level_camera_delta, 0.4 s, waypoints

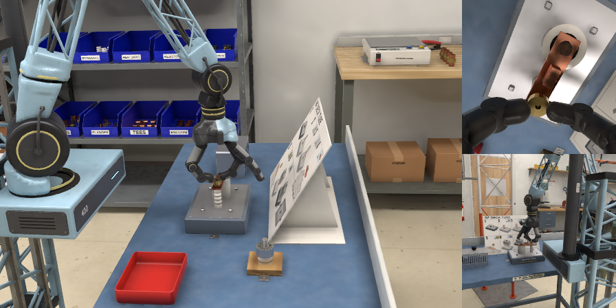R -62 596 1363, 0 100 -1, 96 0 28, 16, tips 0 -21 158, 30 116 165, 0 18 160, -30 111 167. Camera 1520, -1 36 93, 100 4 0

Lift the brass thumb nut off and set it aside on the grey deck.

R500498500500461500485t500511494i500498501m500483491r500495504
